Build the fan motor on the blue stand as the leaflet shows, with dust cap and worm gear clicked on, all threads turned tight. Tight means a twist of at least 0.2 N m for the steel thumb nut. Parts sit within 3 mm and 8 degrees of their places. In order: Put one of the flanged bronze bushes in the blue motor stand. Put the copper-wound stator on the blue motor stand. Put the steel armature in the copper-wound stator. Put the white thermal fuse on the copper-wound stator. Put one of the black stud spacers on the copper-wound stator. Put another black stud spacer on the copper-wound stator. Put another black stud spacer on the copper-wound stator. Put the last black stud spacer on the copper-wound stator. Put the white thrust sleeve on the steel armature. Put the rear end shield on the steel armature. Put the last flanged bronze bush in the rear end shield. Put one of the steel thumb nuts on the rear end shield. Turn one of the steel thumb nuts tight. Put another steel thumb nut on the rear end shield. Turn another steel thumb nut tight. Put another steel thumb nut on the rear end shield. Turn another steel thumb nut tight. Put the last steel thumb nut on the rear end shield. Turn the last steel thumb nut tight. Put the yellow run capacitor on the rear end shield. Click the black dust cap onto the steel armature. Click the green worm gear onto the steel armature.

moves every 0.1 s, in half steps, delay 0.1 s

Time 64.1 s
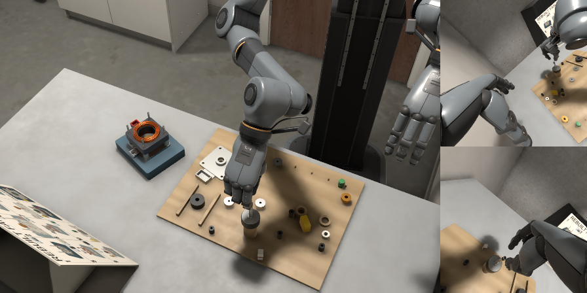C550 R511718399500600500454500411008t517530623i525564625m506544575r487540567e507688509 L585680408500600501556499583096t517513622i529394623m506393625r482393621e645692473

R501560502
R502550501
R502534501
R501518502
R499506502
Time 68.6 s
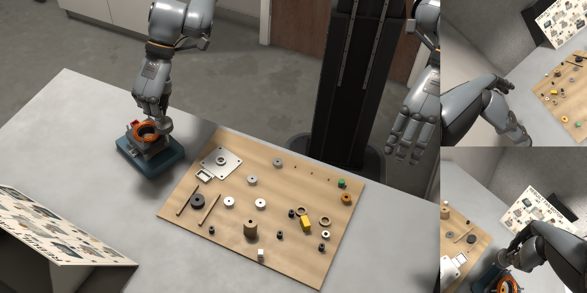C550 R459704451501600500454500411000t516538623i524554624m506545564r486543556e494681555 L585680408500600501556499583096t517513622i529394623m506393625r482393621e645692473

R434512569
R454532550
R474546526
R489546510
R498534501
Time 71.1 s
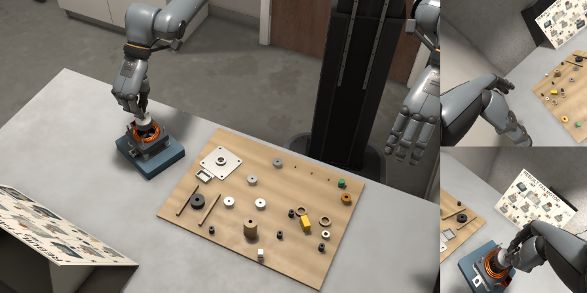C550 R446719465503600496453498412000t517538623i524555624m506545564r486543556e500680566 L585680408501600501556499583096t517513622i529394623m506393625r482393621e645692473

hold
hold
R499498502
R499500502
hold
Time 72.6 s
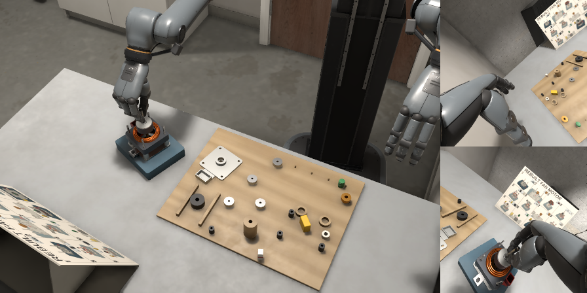C550 R446722465503600496453498412000t517538623i524555624m506545564r486543556e501681566 L585680408501600501556499583096t517513622i529394623m506393625r482393621e645692473

R504508501501500504500
R504508501
R502508501
R502510501
R502510501
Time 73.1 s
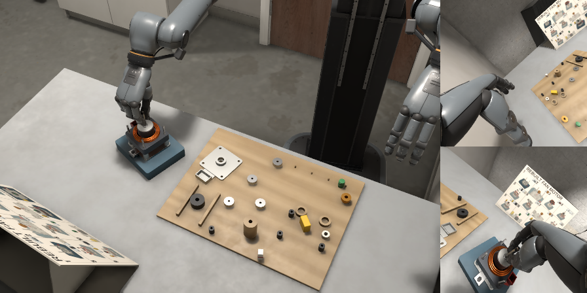C550 R447725465501600496453497412000t517537623i524555624m506545564r486543556e502682566 L585680408501600501556499583096t517513622i529394623m506393625r482393621e645692473

R502510501
R500510500
R500508500
R500508500
R500508500
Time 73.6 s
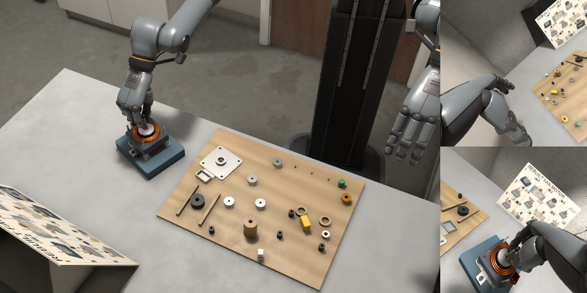C550 R447729465501600496453497412000t517537623i524555624m506545564r486543556e503683565 L585680408501600501556499583096t517513622i529394623m506393625r482393621e645692473

R500508500
R502508501
R502510501
R500510500
R500506500
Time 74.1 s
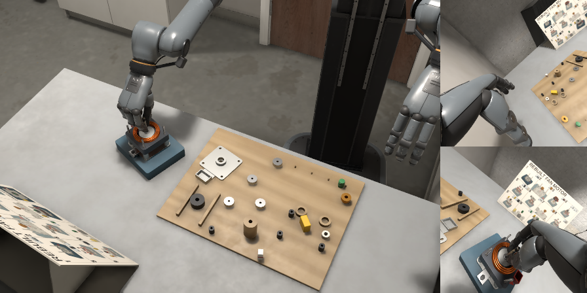C550 R447732465501600496453497412000t517537623i524555624m506545564r486543556e504684565 L585680408501600501556499583096t517513622i529394623m506393625r482393621e645692473

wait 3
R500502500t503511496i499490496
Rt501504499i500497499
Rt500499500i500501500
Rt500499500i500501500
R500500500t500498500i500502500
R500498500t500498500i500502500
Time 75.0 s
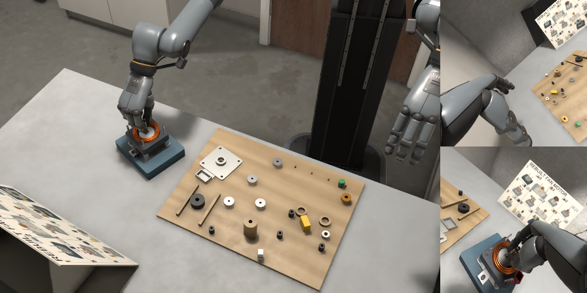C550 R447732465501600496453497412000t516536623i524557624m506545564r486543556e504684565 L585680408500600501556499583096t517513622i529394623m506393625r482393621e645692473

R500490500t501496500i501504500
R500478500i500503500m500500501r500500501
R500458500t500497500i500503500m500499505r500499505
R500444500m500500506r500499506
R500450500t500498500i500502500m500500506r500499505
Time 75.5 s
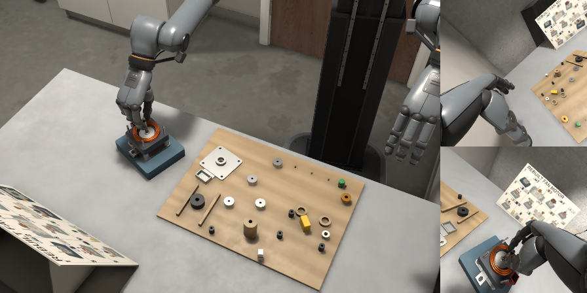C550 R447726465501600496453497412005t517531623i525561624m506544567r487542559e503683565 L585680408500600501556499583096t517513622i529394623m506393625r482393621e645692473

R502466501i500501501m500500506r500499505
R499484502m500499505r500499504
R500494500r500499503
Rr500500502
hold
Re497494503
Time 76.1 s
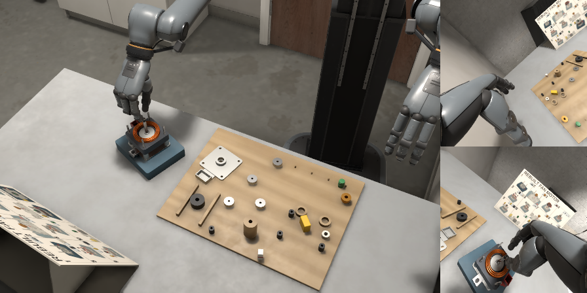C550 R447719465501600496453497412006t517530623i525562625m506544574r487540566e501681566 L585680408500600501556499583096t517513622i529394623m506393625r482393621e645692473

Re481474516
R498500499e465454524
Re460444527
Re461438523
Re462438519
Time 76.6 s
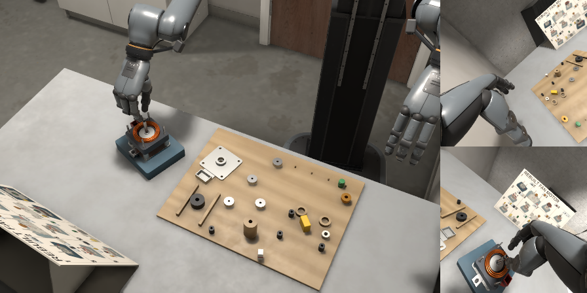C550 R446719465501600496453497412006t517530623i525562625m506544574r487540567e495672570 L585680408500600501556499583096t517513622i529394623m506393625r482393621e645692473

Re465440514
hold
R500498500
Re499496502
hold
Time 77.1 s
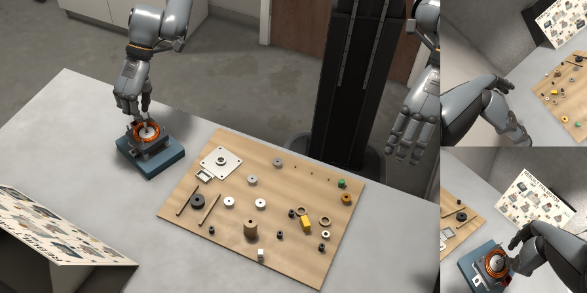C550 R447720465501600496454497411006t517530623i525562625m506544574r487540567e488661573 L585680408500600501556499583096t517513622i529394623m506393625r482393621e645692473

hold
R503488497t500497501i500503500
R509476488
R528478466
R548488444t500499500
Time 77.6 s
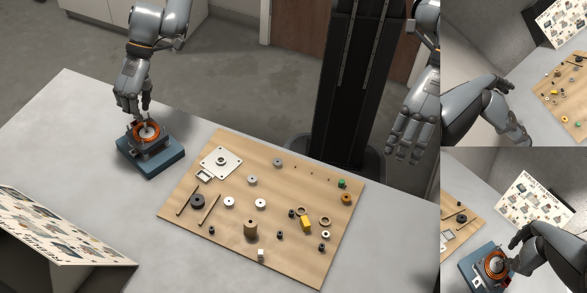C550 R447718465501600496453497412009t517528624i525564625m506544574r487540567e487660572 L585680408501600501556499583096t517513622i529394623m506393625r482393621e645692473

R563500426
R568512417501500502500
R571520413
R571524413
R572524416501500498500
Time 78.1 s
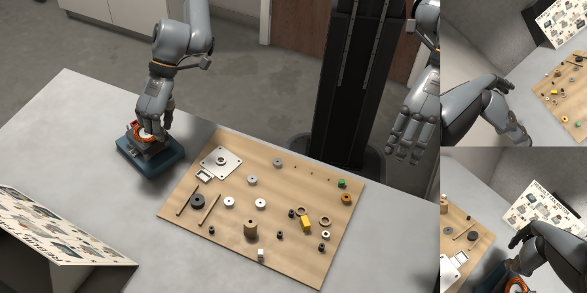C550 R464718445500600497454497411011t517527624i525565625m506544575r487540567e486669558 L585680408501600501556499583096t517513622i529394623m506393625r482393621e645692473

R572524418
R572526416502498501500
R570526415
R570524415
R570524417500500500500
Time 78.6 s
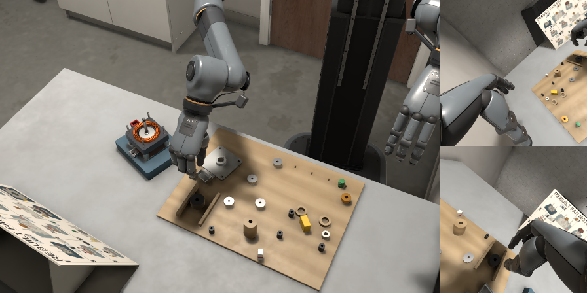C550 R481724425500600498454499411011t517527624i525565625m506544575r487540567e490680535 L585680408501600501556499583096t517513622i529394623m506393625r482393621e645692473

R570524417
R572526418500500500500
R572526418
R570526417500498500500e544500414
R565528420e545494417
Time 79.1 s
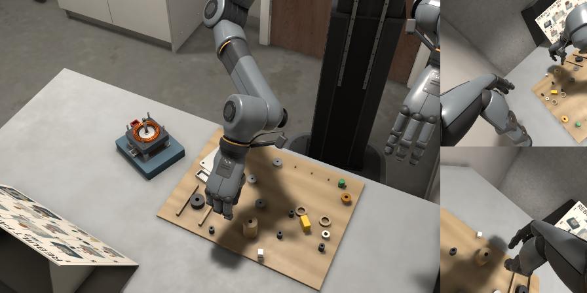C550 R503732400500600500454500411011t517527624i525565625m506544575r487540567e501686512 L585680408501600501556499583096t517513622i529394623m506393625r482393621e645692473

R558528429500500500500e547492426
R542524451
R524518473
R509510490
hold
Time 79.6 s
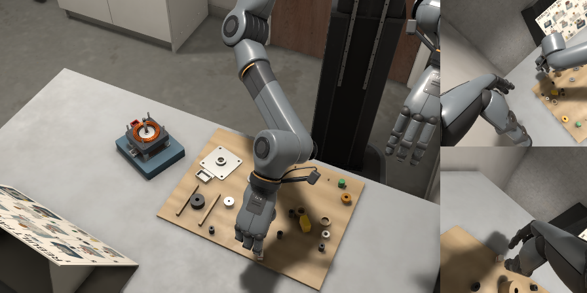C550 R516739384500600500455500411011t517527624i525565625m506544575r487540567e512684495 L586681408500600501556499583096t517513622i529394623m506393625r482393621e645692473

hold
R500500500
R500502500
R500508500
R499518502
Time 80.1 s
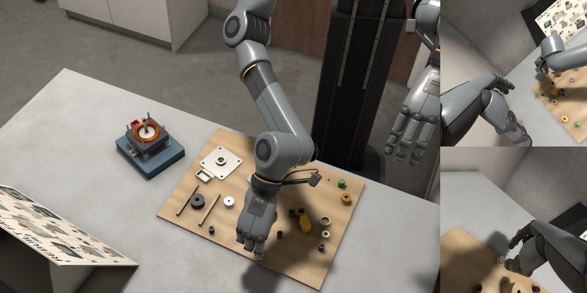C550 R516739383500600500455500411011t517527624i525565625m506544575r487540567e512684495 L585680408500600501556499583096t517513622i529394623m506393625r482393621e645692473

R500530500500498500500
R500540500
R502536501
R502524501
R500510500
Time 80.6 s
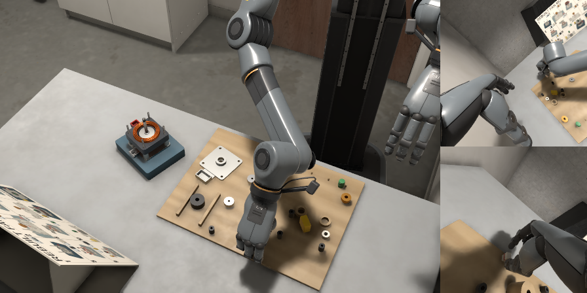C550 R516746384500600500455500410011t517527624i525565625m506544575r487540567e515685494 L585680408500600501556499583096t517513622i529394623m506393625r482393621e645692473

R500502500
hold
Rt500506500i499494500
hold
Rt500506500i499493500
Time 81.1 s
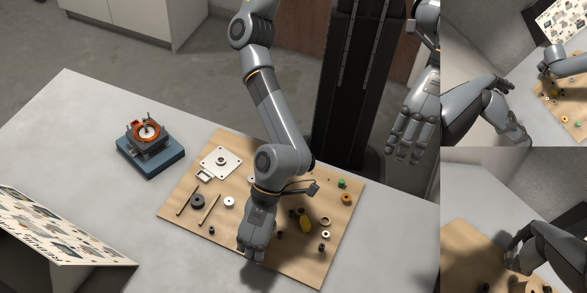C550 R517748383500600500455500410007t517530624i525562626m506544575r487540567e515685494 L585680408500600501556499583096t517513622i529394623m506393625r482393621e645692473

Rt500505500i499493500
Rt500501499i500497499
Rt501506498i500493497m500500499r500500499
Rt501512496i499489495m500500497r500500497
Rt502514496i499487495
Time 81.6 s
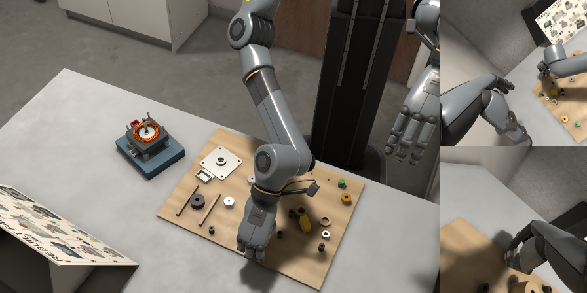C550 R517748383500600500455500410002t516532624i524558625m506544574r487541566e515685494 L585680408500600501556499583096t517513622i529394623m506393625r482393621e645692473

Rm500500497r500500497
Rt503513496m500500497r500500497
Ri499487495m500500497r500500497
Rm500500497r500500497
hold
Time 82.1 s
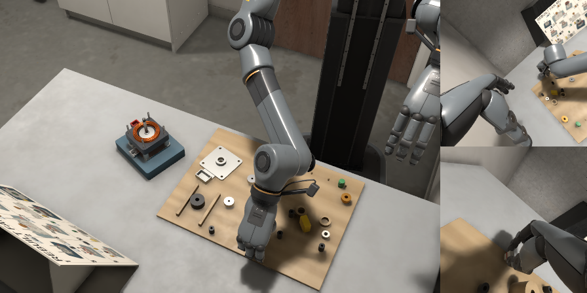C550 R517748383500600500455500410000t515534623i524557625m506544569r487541561e515685494 L585680408500600501556499583096t517513622i529394623m506393625r482393621e645692473

Rt504513496m500500497r500501497
hold
R500492500m500500497r500501498
R500480500
R494460507500502500500
R484442521500504500500m500501499r500501499
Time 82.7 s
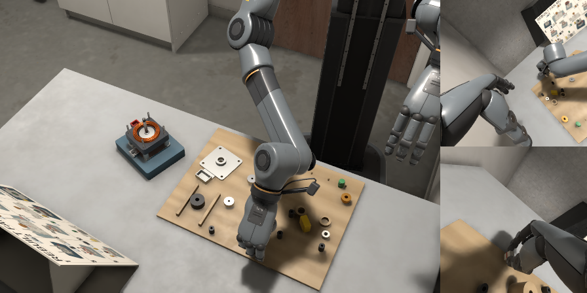C550 R517746383500600500456500410000t516534623i524557625m506544564r487542557e515685494 L585680408500600501556499583096t517513622i529394623m506393625r482393621e645692473

R469438537500508500500
R452444557500514500500e457504553
R439458573500518500500e456506565
R433468579500520500500e462506573
R430474583500522500500e468506574
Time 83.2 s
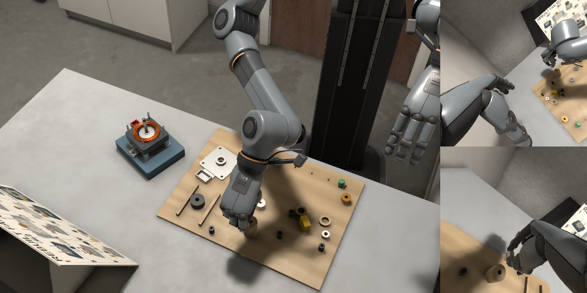C550 R507732395500600499447499415001t516534623i524557625m506545563r486543556e505686506 L585680408500600501556499583096t517513622i529394623m506393625r482393621e645692473

R430476585500522500500e470502575
R432480585500520500500
R432480583500520500500
R430480583501522502500
R430478583499522502500
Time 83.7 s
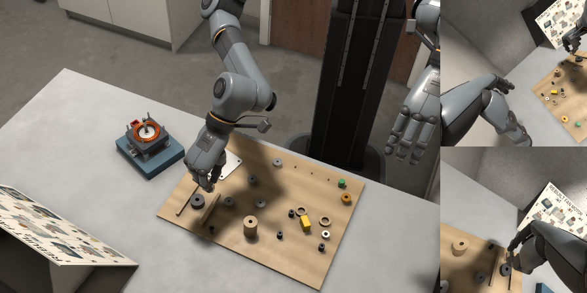C550 R490726415500600498433499426001t516534623i524557625m506545563r486543556e497686527 L585680408500600501556499583096t517513622i529394623m506393625r482393621e645692473

R430478583500522500500
R430478583500520500500
R432480583500520500500e488480567
R432480583499520502500
R430478583499522502500t505513496
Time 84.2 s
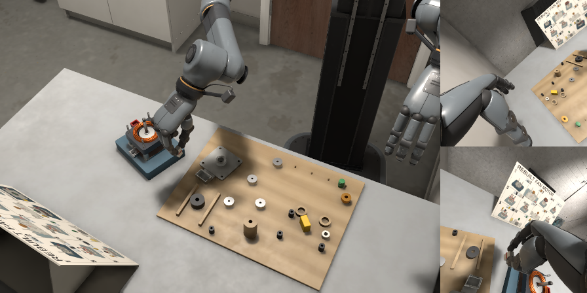C550 R469720440500600497418498442001t516534623i524557625m506545563r486543556e494683546 L585680408500600501556499583096t517513622i529394623m506393625r482393621e645692473

R430478583500522500500
R433480581500520500500
R432486583501520502500
R438502577501520502500
R445522568500518500500e513490537
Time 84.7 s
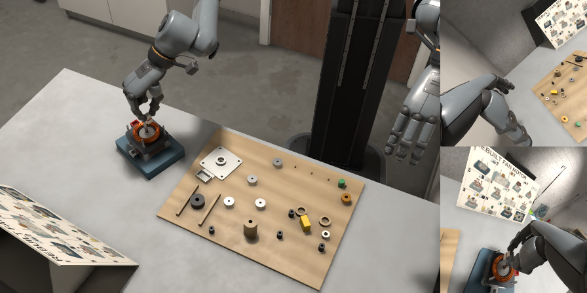C550 R450715462498600496409497459001t516534623i524557625m506545563r486543556e495679561 L585680408500600501556499583096t517513622i529394623m506393625r482393621e645692473

R455544552500514500500
R469562537499510502500
R484564523
R494548509
R499528502
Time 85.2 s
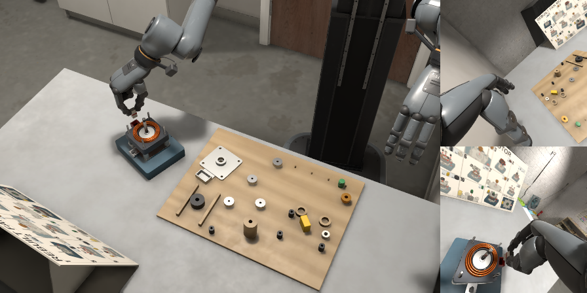C550 R439725474498600496405497469001t517534623i524557625m506545563r486543556e500679567 L585680408500600501556499583096t517513622i529394623m506393625r482393621e645692473

R501512498
R501502498
hold
hold
R500500500502500501500
R499502502506502500500
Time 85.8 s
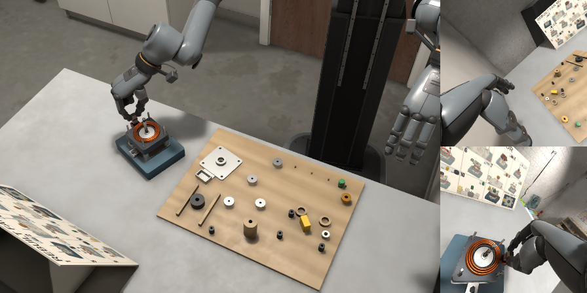C550 R439730475497600496405496469001t517534623i524557625m506545563r486543556e501680567 L585680408500600501556499583096t517513622i529394623m506393625r482393621e645692473

R498504499
R498508499502500501500
R499512502
R501512502
R502512501
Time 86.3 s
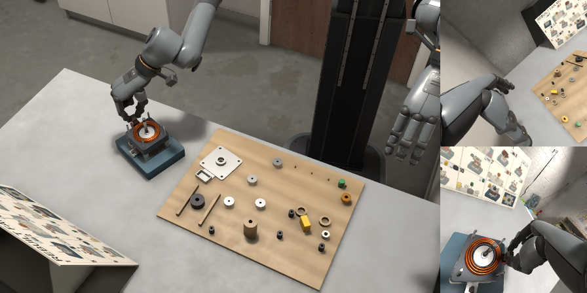C550 R438732475497600499405497470001t517534623i524557625m506545563r486543556e500681566 L585680408501600501556499583096t517513622i529394623m506393625r482393621e645692473

R500512500
R500512500
R500510500
hold
R499500502
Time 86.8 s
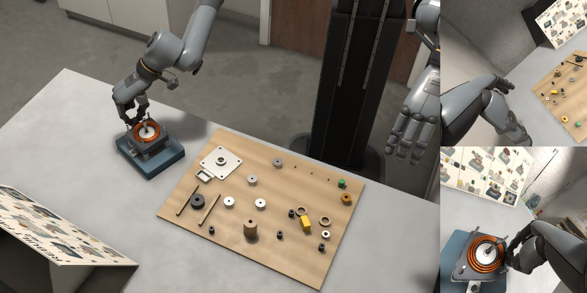C550 R439735475497600499405497470001t516533623i524557625m506545563r486543556e501681565 L585680408500600501556499583096t517513622i529394623m506393625r482393621e645692473

hold
hold
hold
hold
hold
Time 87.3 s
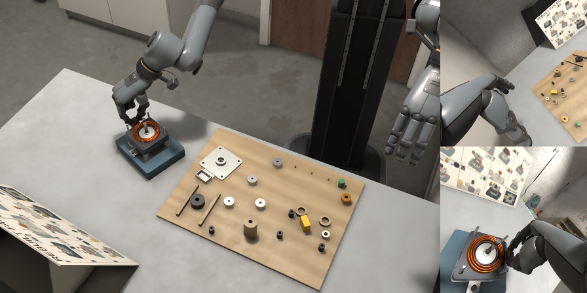C550 R439735475497600499405497470001t516534623i524557625m506545563r486543556e501681565 L585680408500600501556499583096t517513622i529394623m506393625r482393621e645692473

Rt502508498i499492497
Rt501501500i500499500
Rt500499500i500501500
Rt500499500i500502500
Rt500498500i500502500
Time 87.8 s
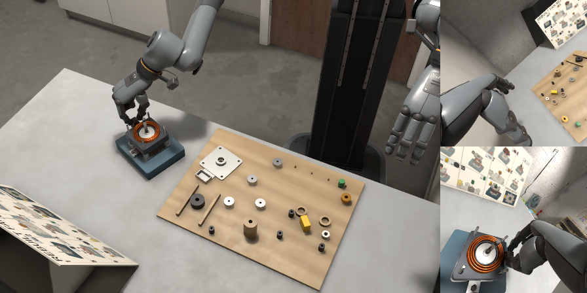C550 R439735475497600499405497470003t516532624i525559625m506545563r486543556e501681565 L585680408500600501556499583096t517513622i529394623m506393625r482393621e645692473

Rt500498500i500502500
Rt500497500i500503500
Ri500504500m500499504r500499503
Rt501499500m500500506r500498506
Rm500500506r500497507
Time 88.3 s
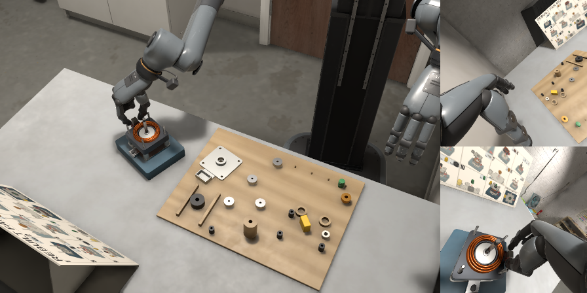C550 R439735475497600499405497470008t516528624i525563625m506544566r487542558e501681565 L585680408500600501556499583096t517513622i529394623m506393625r482393621e645692473

Rm500500506r500499506
Rm500500505r500500504
R500494500m500500504
R500482500
R500464500r500500501
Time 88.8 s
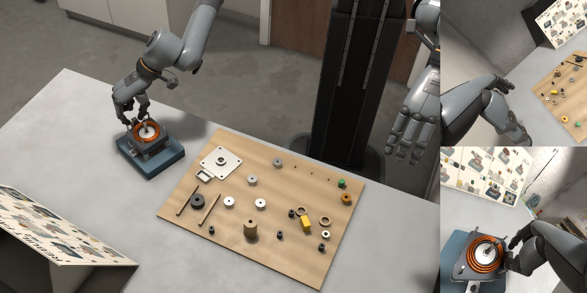C550 R439734475497600499405497470009t517528624i525564625m506544574r487540566e501681565 L585680408500600501556499583096t517513622i529394623m506393625r482393621e645692473

R500440500
R500430500
R501444498
R500466500
R500484500
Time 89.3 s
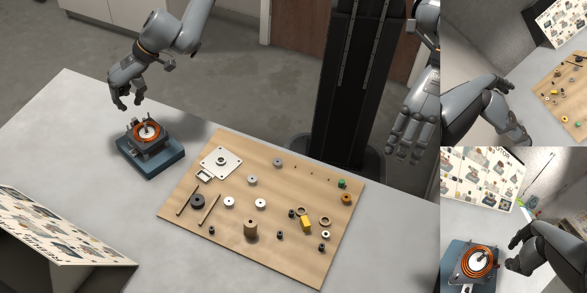C550 R439720475497600499405497470009t517528624i525564625m506544575r487540567e499679567 L585680408500600501556499583096t517513622i529394623m506393625r482393621e645692473

hold
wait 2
Ri500501500
Rt500493502i501510502m500500509
Rt500479502i502524502m500509529
Rt500467500i503531500m500537545
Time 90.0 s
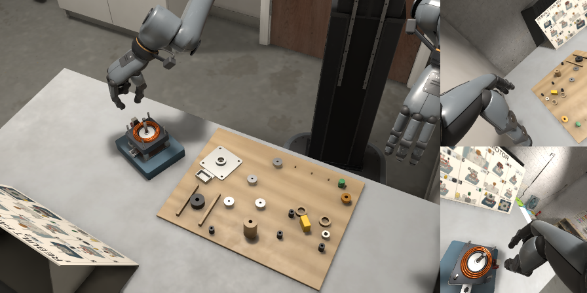C550 R438719475497600499405497470016t517524625i526571627m506543581r487540567e498678567 L585680408500600501556499583096t517513622i529394623m506393625r482393621e645692473

Rt500467497i503528497m500560538
Ri502519496m500546519
Rm500527502
Rm500511499
hold
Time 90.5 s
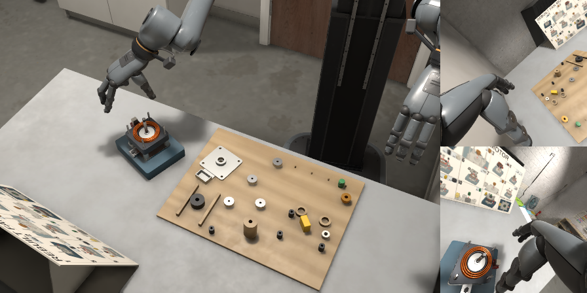C550 R438719475497600499405497470096t517488622i529606624m506602625r487540567e498678567 L585680408500600501556499583096t517513622i529394623m506393625r482393621e645692473

hold
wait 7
R503494495t500510502i500496501m500496500
R509488488t500516502i499491501m500490500
R517488474500498500500t500516501i499489501m500488500e488498484
R528494458t500511500i499488500m500488500
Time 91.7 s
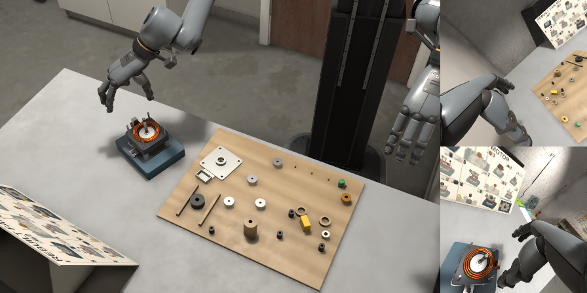C550 R440717473497600499405497470083t517500624i528599625m506600625r487540567e498679566 L585680408501600501556499583096t517513622i529394623m506393625r482393621e645692473

R538504442501496498500t500510500i499488500m500488500
R547512432501492498500t500512500i499489500m500488500
R548518428500492500500t500515500i499488500m500488500
R548520428500492500500i499488500m500488500
R548522428501492498500t500509500i499488500m500488500
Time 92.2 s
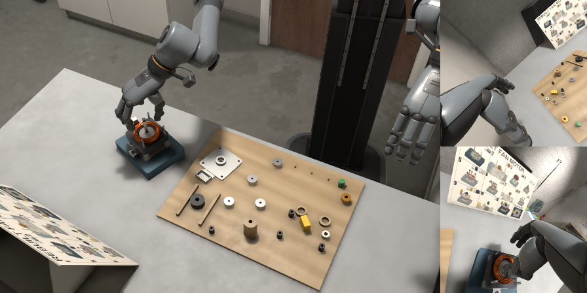C550 R451720456497600499407497465045t517519624i527580625m506581625r487540567e496682555 L585680408501600501556499583096t517513622i529394623m506393625r482393621e645692473

R548522428501492498500t500508500i499488500m500488500
R548524428500492500500t500500499i500498499m500499499
R548524430500492500500t500506498i500496499m500497499r500500499e502510445
R550524430501492498500t500503500i500497500m500495500r500500501
R548524430499494498500t500503500i500497500m500497500r500500499
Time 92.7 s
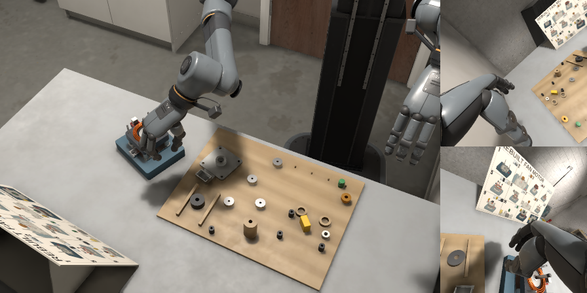C550 R464726437498600500409498458025t517527623i525568624m506570624r487540566e497686539 L585680408501600501556499583096t517513622i529394623m506393625r482393621e645692473

R548524430498494499500t501506499i500496500m500496499r500500497
R548522430500492500500t500499500i500501500m500499500r500500501
R548522430501492498500t500503500i500499500m500498500r500500501
R548524430499492498500t499497501m500500501r500500502
R548526430498492499500t500502500i500498500m500499500
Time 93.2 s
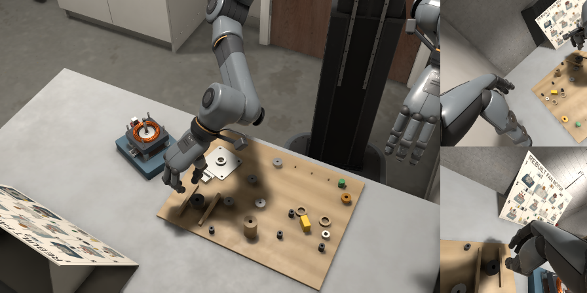C550 R477732420499600500412500452019t517530623i525566624m506565624r487540566e501688522 L585680408501600501556499583096t517513622i529394623m506393625r482393621e645692473

R548526430500492500500t500498500i500500501
R541524439500494500500i500501500
R534522451498496499500
R523520469
R511514482m500501500
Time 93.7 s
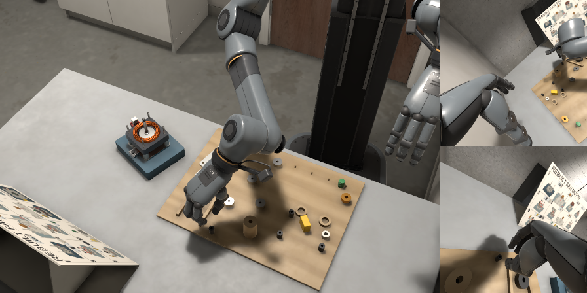C550 R489739402500600500415500447020t517529623i525565624m506565624r487540567e508688507 L585680408501600501556499583096t517513622i529394623m506393625r482393621e645692473

R506508493
hold
R499500502
hold
hold
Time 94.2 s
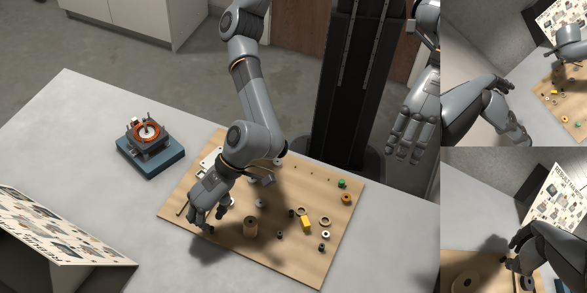C550 R490741400500600500415500447020t517529623i525566624m506565624r487540567e510688505 L585680408500600501556499583096t517513622i529394623m506393625r482393621e645692473

hold
R500508500
R498518499
R498532499e500498494
R498540499
R498536499
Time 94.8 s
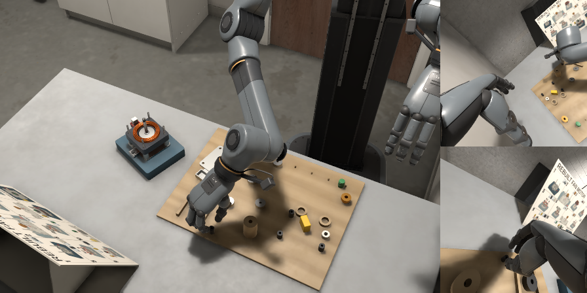C550 R490743400500600500415500447020t517529623i525566624m506566624r487540567e510688504 L585680408500600501556499583096t517513622i529394623m506393625r482393621e645692473

R500524500
R500510500
hold
hold
R500500500t500502500i500498500m500498500
